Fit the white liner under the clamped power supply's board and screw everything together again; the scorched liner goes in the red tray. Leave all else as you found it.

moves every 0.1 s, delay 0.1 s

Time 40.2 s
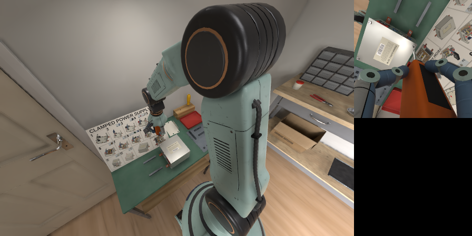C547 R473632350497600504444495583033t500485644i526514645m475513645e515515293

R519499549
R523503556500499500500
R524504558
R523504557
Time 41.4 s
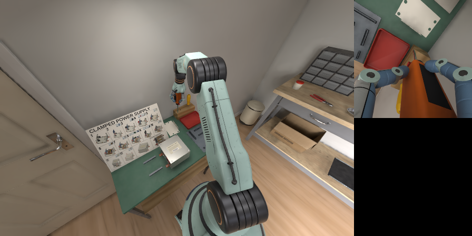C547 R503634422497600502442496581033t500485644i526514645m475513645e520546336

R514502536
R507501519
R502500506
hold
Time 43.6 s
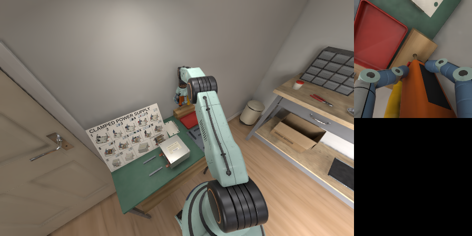C547 R508653435497600504441495581033t500485644i526514645m475513645e522568349

R500506500
Rm537481476
hold
hold
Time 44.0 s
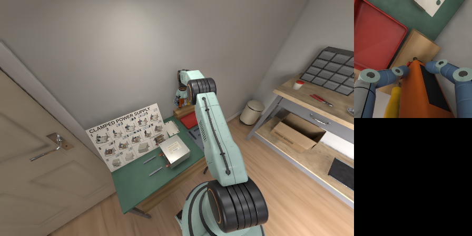C547 R507657435497600504441495581033t500485644i525516645m474512645e522570350

R500500499t500513493i480488491m521489490
Rt500499500i499500500m500499500
Rt500498500i501501500m498501500
Rt500497500i503502500m497502500
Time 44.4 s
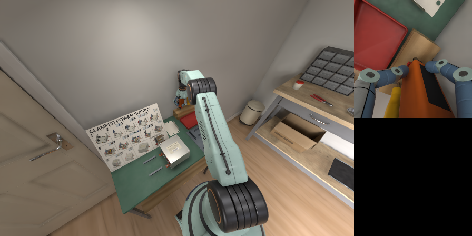C547 R507657435497600504441495581035t500484644i526516646m473513646e522569350

Rt500484501i509505500m493506500
Rt500478501i513507500m489509500
Rt500482502i509504501m493506501
Ri502500500m499502500
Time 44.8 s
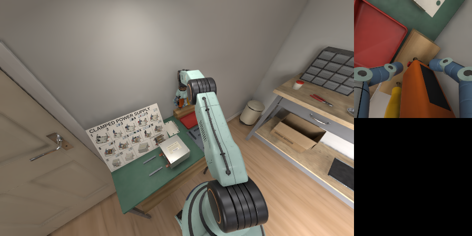C547 R507657435497600504441495581056t500469645i534520646m466518646e522569350

Ri497498500
Ri497498500m503499500
Rt500499500
hold
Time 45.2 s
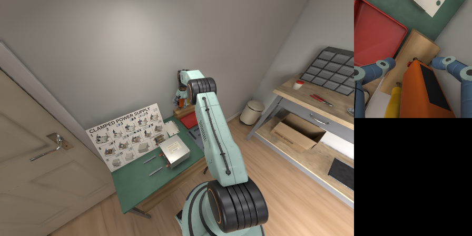C547 R507657435497600504441495581064t500461646i535520646m465520646e522569350

hold
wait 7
R500486501
R500471501
R501459500
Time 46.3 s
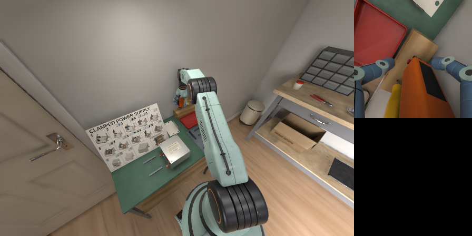C547 R507653435497600504441495581064t500460646i535520646m465520646e522569350

R500452499
R500449496
R499455489
R497475472498501499500
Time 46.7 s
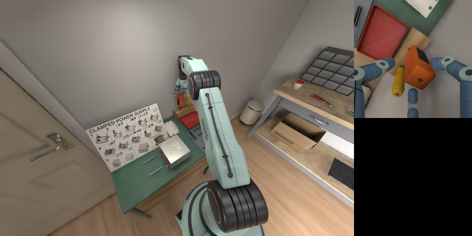C547 R508632434497600505441494581064t500460646i535520646m465520646e523560346

R495494455
R495503448498502498500
R496504448497502498500
R497504457
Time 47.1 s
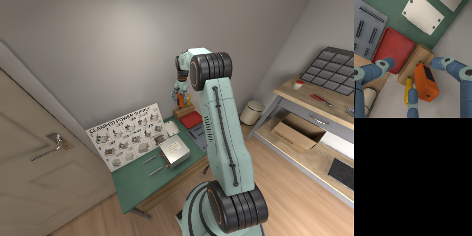C547 R505629414499600503443497582064t500460646i535520646m465520646e522542334

R498503468498501499500
R498501482
R499500495
hold
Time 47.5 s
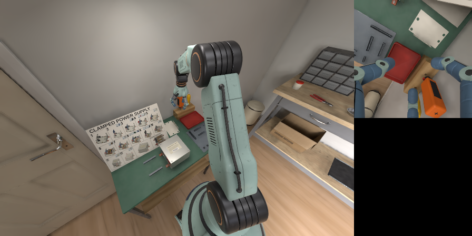C547 R505630403500600501444499583064t500460646i535520646m465520646e521533325

hold
R500500500
Rt500494502i505503502m495503502
Rt500480504i517510504m483510504
Rt500468502i529517502m471517502
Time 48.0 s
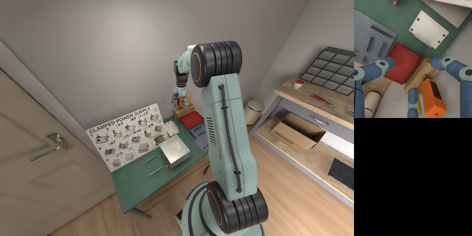C547 R505630403500600500444500583066t500459647i536520647m465520647e521533325

Rt500465498i530517498m470518498
Rt500478496i521512496m479512496
Rt500489497i510506497
hold
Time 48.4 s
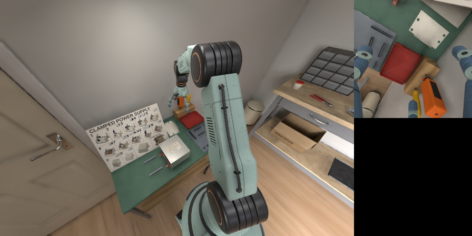C547 R505630403500600500444500583140t500421648i567539648m433539648e521533325

hold
hold
R498505486t500506501i495497500m505497500
R495509472t500513500i490494500m510494500
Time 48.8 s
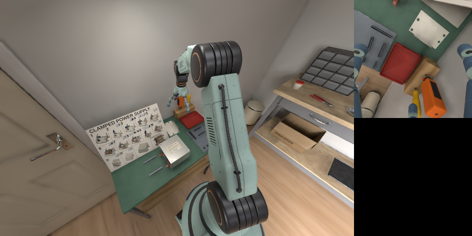C547 R505630403500600500444500583142t500418646i571541647m429541647e521533325

R493510464t500512500i490494500m510494500
R493512462t500509499i491495499m509495499
R494513461t500506500i491495500m509495500
R494512461t500505500i491495500m510495500
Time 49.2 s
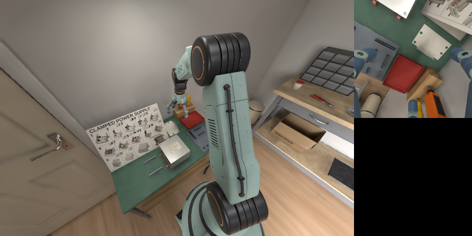C547 R502635389500600501444499583121t500431647i559534647m441534647e520527317

R493512461t500505500i490494500m510494500
R493512462t500507500i491495500m510494500
R493512462t500508500i490494500m510494500
R494512462t500508500i490494500m510494499
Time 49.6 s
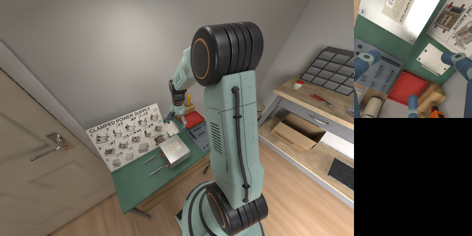C547 R499641372500600501444499583099t500438647i548528647m452527647e519521309

R494513461t500508500i490494496m510494495
R493513461t500508500i490494491m510494491
R493512462t500509500i489494487m512493488
R494512463t500511496i490494490m510494491
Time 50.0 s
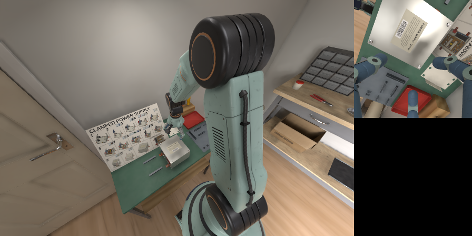C547 R496647354500600501444500583072t500449647i535520643m465520642e518518302

R494513461t500512492i490495494m509495495
R494512462t500511489i491495498m508495498
R493512461t500511490i490494499m512493499
R493512462t500510493i490494499m507496499
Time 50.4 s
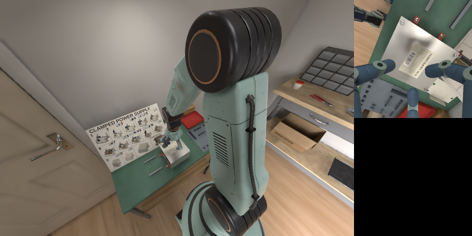C547 R493652338500600501444499583044t500463639i523513633m477513633e516516297

R494512464t500508497i495497500m505497500
R495510469t500506499i496498500m503498500
R497506481t500505500
Rt500504500
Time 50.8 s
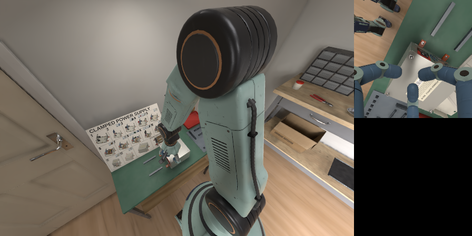C547 R490657322500600501444500583024t500474633i515509633m485508633e513516294

Rt500507500
Rt500506500
R500501500t500506500
R500507500t500501499i498498498m503499498
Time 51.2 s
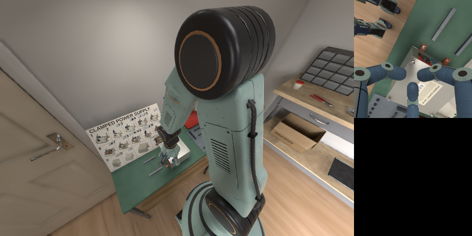C547 R490658321500600500444500583017t500481633i513508633m486507633e513516293

R500514500t500502500i500499500m500501500
R500517500t500501500i501500500
R500515500i501501501m499501501
R500509500
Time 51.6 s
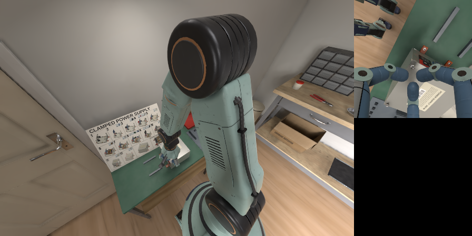C547 R490663321500600500444500583014t500484633i513507632m487508632e509519298

hold
hold
R500505499
R500511499
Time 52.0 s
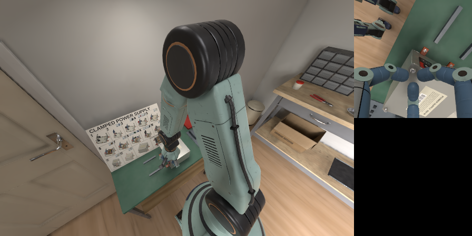C547 R490665321500600500444500583015t500484633i513508633m487508633e508520300

R500511500
R500508500
R500505500
hold
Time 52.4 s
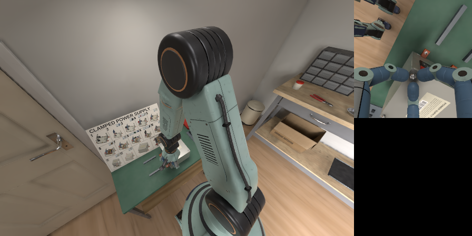C547 R490669321500600500444500583015t500484633i513508633m487508633e505523303

hold
Rt500505500i496497500m505497500
hold
Rt500505500i495497500
Rt500502499i497499498m503498498
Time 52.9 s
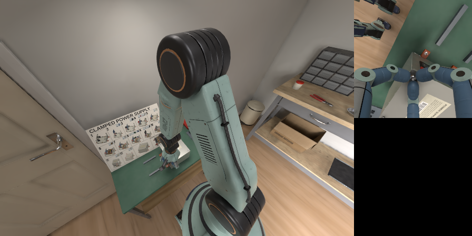C547 R490670321500600500444500583008t500488633i511506633m490506633e505523304

Rt500502498i496498497m504497496
Rm504497496
Rt500503499i496498498m505497497
Rt500503499i495498497
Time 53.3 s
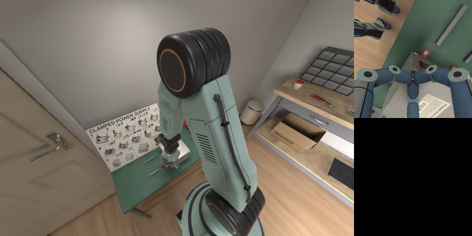C547 R490670321500600500444500583004t500490631i509505632m491505632e505523303

Rm506497496
Rm505497497
Rt500501499i498499499m502499499
Rt500499500i501500500m499500500
Rt500496500i503502500m497502500
Rt500495500i504502500m496502500
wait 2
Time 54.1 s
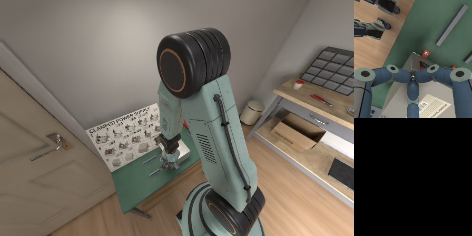C547 R490670321500600500444500583010t500487632i511506632m489507632e505523304

Ri501501500
Rt500499501i501501501
Rm499500500
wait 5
Rt500505500i496497500m504498500
hold
Rt500505500i496498500m504498500
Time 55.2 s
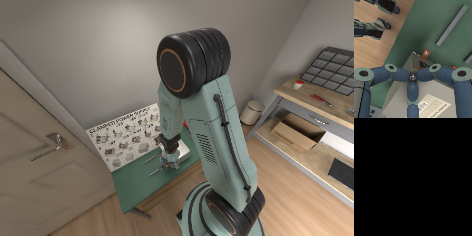C547 R490670321500600500444500583013t500486633i512507633m487507632e505523304

Rt500501499i498499498m502499499
Rt500503498i495497497m505497497
hold
Ri496498498
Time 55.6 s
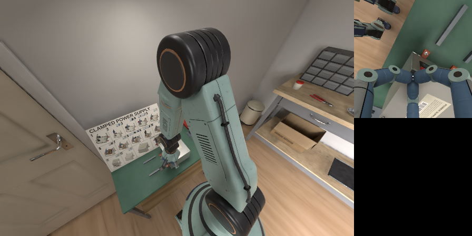C547 R490670321500600500444500583004t500490632i508505632m491505632e505523304

Rt500503498i496498497
Ri495498497m505497497
Rt500504498i494497496m506497496
Rt500504497i493497495m506497495
Rt500502499i497498498m503498498
Rt500499500i500499500m500499500
Rt500497500i502501500m498501500
Rt500495500i504502500m496502500
hold
Rt500497500i503502500
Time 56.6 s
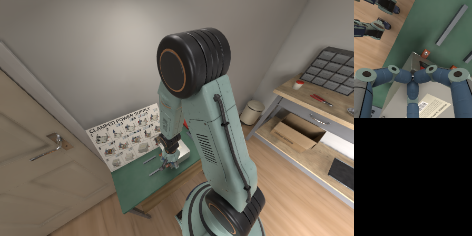C547 R490670321500600500444500583007t500488632i510505632m490506632e505523304

Ri502502501
hold
Rt500499501m499501501
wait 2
R500501500
hold
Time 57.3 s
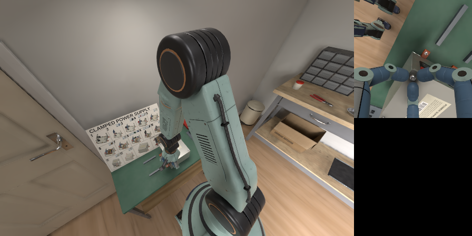C547 R490670321500600500444500583015t500484633i513508633m486508633e505523304

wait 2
Rt500505500i496497500m505497500
hold
Rt500505500i496498500
Rt500502499i497498498m503498498
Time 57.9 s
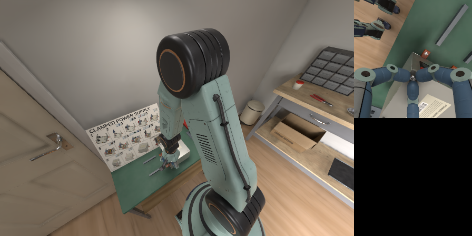C547 R490670321500600500444500583008t500488633i511506633m489506633e504523304

Rt500504497i494497496m506497495
Ri494497495
Rt500502499i497498498m504498498
Rt500501499m504498497
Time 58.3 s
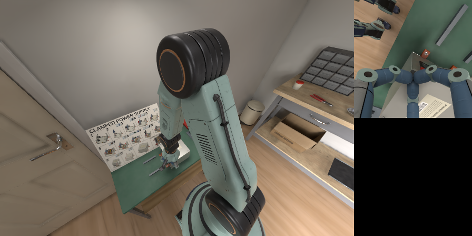C547 R490670321500600500444500583004t500491632i508505632m491505632e504523304

hold
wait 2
R500499500
hold
Rt500502499i496498497
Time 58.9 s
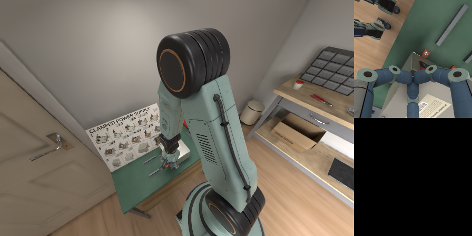C547 R490670321500600500444500583004t500490631i509504632m491505632e505523304

Ri495498497m505497497
Rt500503498i495498496m505497496
Ri495498497m505497497
hold
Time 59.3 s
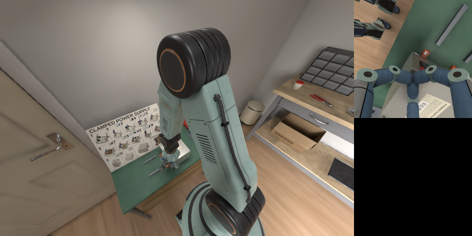C547 R490670321500600500444500583003t500490631i508505632m491505632e505523303

R500499500500499500500
R500499500500492500500
R501499500500485500500
R500499500500482500500
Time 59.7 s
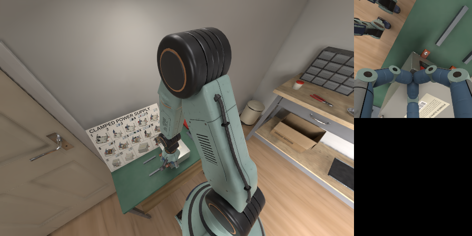C547 R490669321500600500440500580003t500490631i508505632m491505632e505523303

R500499499500483500500
R500500500500490500500
hold
hold
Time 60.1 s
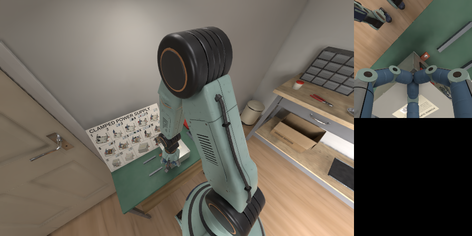C547 R490669321500600500424500565003t500491631i508505632m491505632e505523303

R500500500500500500500
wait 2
R500499500
hold
R500498500t500502499
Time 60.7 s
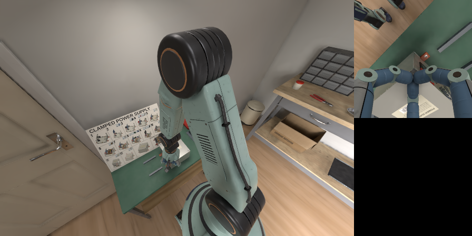C547 R490669321500600500423500564003t500491631i508505632m491505632e505523303

R501496500
R504490502
R509486505500502500500
R521490513500505500500
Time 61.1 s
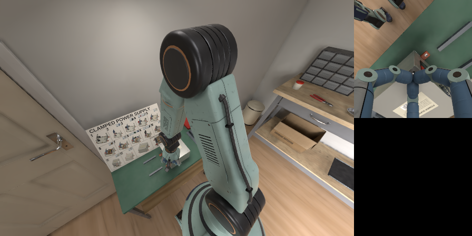C547 R491667321500600500423500564003t500490632i508505632m491505632e507521301

R534497521500507500500
R540500526500508500500
R542500527500508499500t500503498i495497496m506496495
R543500526500509499500i494496495
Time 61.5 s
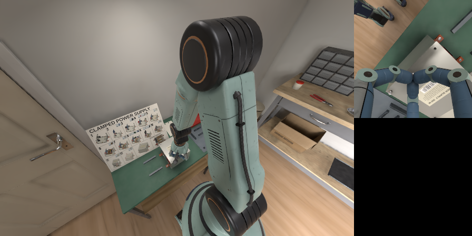C547 R503664329499600500430499571003t500490632i508505632m491505632e516519303

R542501526500509499500t500504497m507496494
R542503526500508499500
R542507525501508499500
R540515523501506499500m507495494
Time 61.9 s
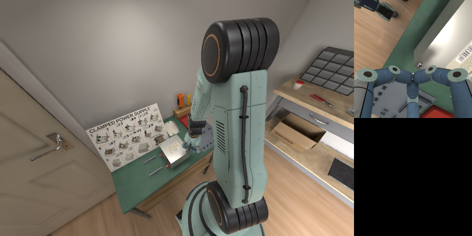C547 R522664341499600499440500580003t500490632i508504632m491505632e526521310

R538522521t500505497i493496494
R535529518
R532533516
R525533513
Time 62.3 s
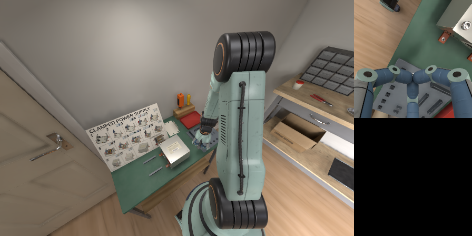C547 R539673350499600500444500583003t500490632i508504632m491504632e535528322

R517529509
R508517505
Rt500504497i495497496m505497495
R500501499t500503498i496497497m505497497
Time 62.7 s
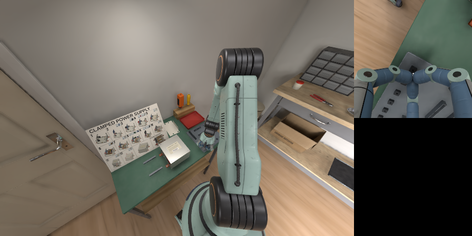C547 R547685354500600500444500583003t500490632i508504631m491504632e540538332

Ri496498497m504497497
hold
hold
R500503499
